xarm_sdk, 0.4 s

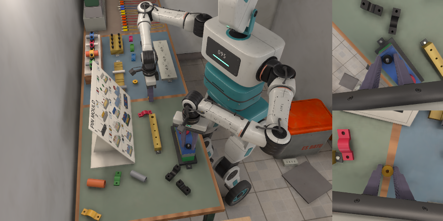R 357 -258 15, 0 0 -100, -40 -92 0, 28. L 433 160 112, 0 0 -100, 57 -82 0, 31. Base. Camera 933 717 1110, -39 -56 -73, -82 57 0
right.set_servo_cartesian([357.5, -257.6, 14.6, -179.9, 0.1, -23.5])
right.set_gripper_position(188)
left.set_servo_cartesian([433.4, 160.5, 112.2, 179.9, 0.1, 34.9])
left.set_gripper_position(208)
base.move(0.0, 0.0, 0.0)

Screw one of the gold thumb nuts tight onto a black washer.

right.set_servo_cartesian([357.5, -245.5, 38.8, -179.9, 0.1, -20.0])
right.set_gripper_position(3)
left.set_servo_cartesian([433.9, 167.5, 130.1, 179.9, 0.1, 34.9])
base.move(0.1, -0.1, 0.0)
